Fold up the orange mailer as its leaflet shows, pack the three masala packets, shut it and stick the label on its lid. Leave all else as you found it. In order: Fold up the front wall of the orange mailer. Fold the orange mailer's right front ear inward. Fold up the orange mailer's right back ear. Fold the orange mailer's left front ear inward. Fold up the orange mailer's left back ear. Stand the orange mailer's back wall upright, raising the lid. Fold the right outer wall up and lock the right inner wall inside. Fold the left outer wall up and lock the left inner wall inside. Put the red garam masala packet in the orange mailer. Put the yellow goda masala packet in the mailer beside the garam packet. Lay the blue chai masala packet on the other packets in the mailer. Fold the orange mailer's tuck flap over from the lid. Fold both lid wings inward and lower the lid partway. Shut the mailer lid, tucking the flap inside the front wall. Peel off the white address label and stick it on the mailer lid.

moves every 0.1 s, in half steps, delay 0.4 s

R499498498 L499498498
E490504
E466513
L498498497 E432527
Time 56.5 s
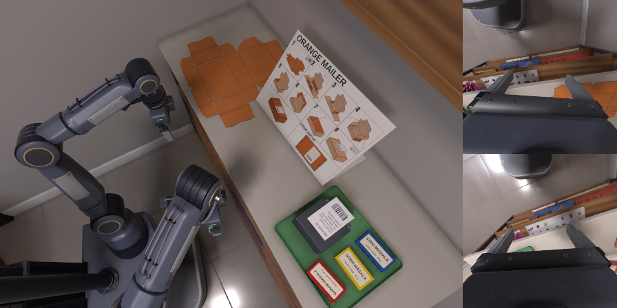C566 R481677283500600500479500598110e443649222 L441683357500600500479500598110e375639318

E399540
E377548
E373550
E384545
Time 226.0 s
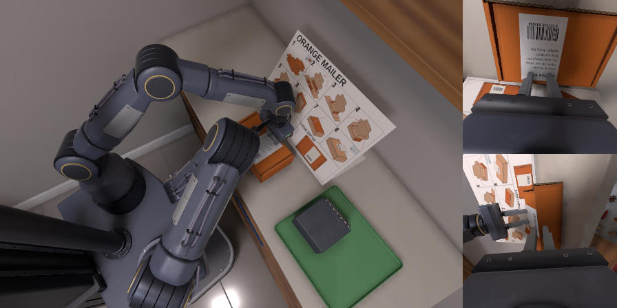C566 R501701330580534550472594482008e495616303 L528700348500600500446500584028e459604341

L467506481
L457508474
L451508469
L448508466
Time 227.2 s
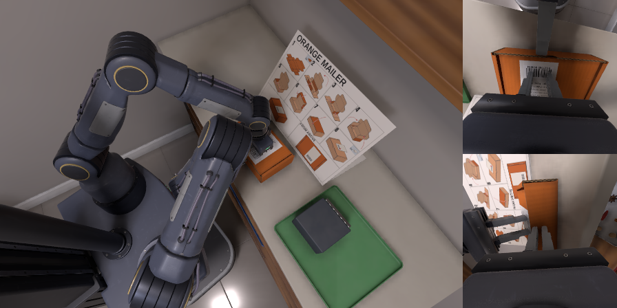C566 R503704332580534550471594482008e493616305 L511700337501600501446500584028e449592337

hold
R498488483500500500503 L495482496
R496474466500500500518 L493458499499500502508
R501450460 L485438516
R511428463500500500531 L470436535500500500521
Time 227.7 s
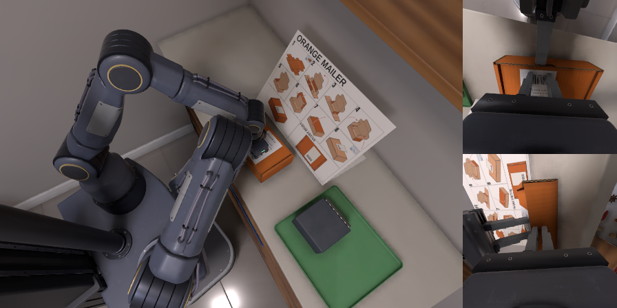C566 R503704332580534550471594482008e493616305 L509701336501600501446500584028e449591336

R531416464501506506500 L454440558
R546420465503512512528 L444450570499500502534
R565426467505520519500 L441452578
R576434469506526525508 L442454576500500500540
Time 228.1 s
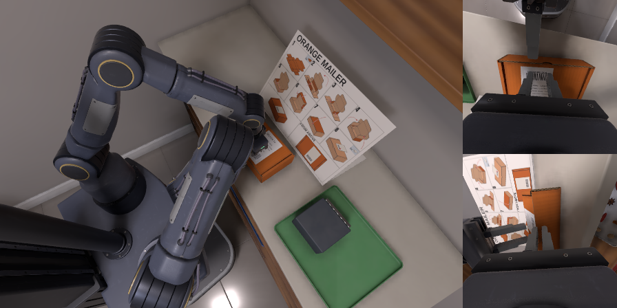C566 R503697326579534550471594482012e494606297 L506692338500600500446500584028e441586338

R581438472506530528500 L449460564502500501531
R581438472506530528505 L458466553
R570446476507524523500 L474480530
R551458481506518518500
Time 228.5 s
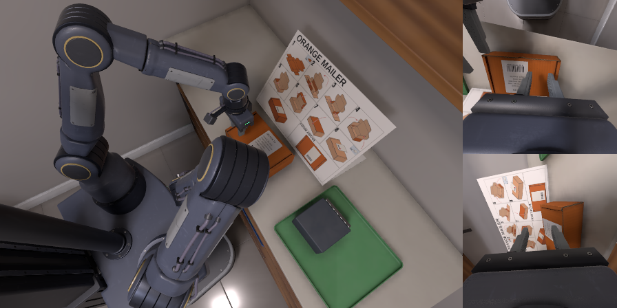C566 R515681319580542543459591488054e499586268 L495681354500600499446501584046e427580345

R529476490503512510500 L497500500500500500500
R508492496500504503500
hold
hold
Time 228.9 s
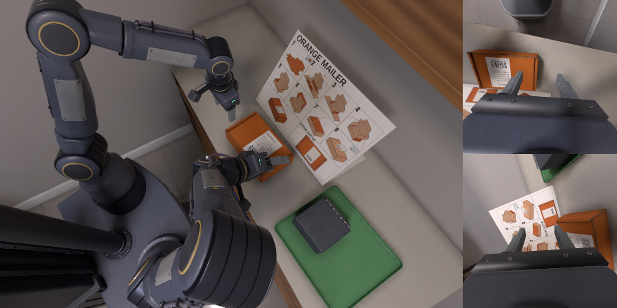C566 R531669313578555529442581501060e495578244 L488675363500600500446500584070e421578347

hold
hold
hold
R497500498
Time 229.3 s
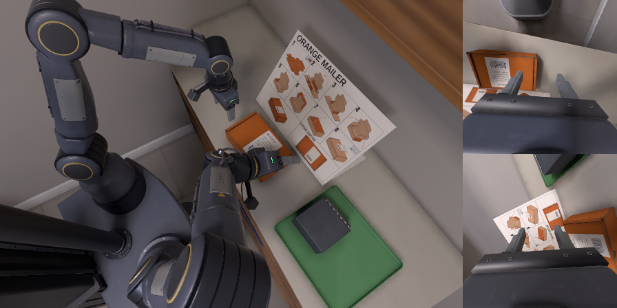C566 R533667313577557527440580504060e494577242 L488675363500600500446500584070e421578347

hold
hold
hold
hold
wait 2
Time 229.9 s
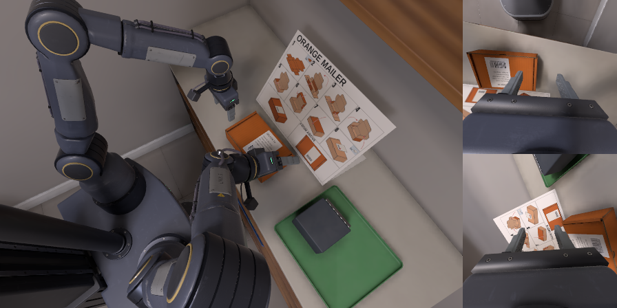C566 R533667312578557527440580504060e494577243 L488675363500600500446500584070e421578347

hold
hold
hold
hold
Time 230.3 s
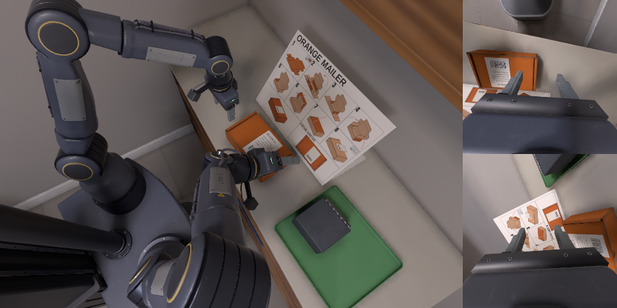C566 R533667312578557527440580504060e494577243 L488675363500600500446500584070e421578347

hold
hold
hold
hold
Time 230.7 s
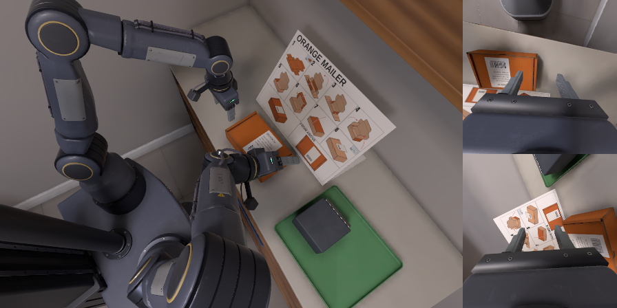C566 R533667312578557527440580504060e494577243 L488675363500600500446500584070e421578347

done
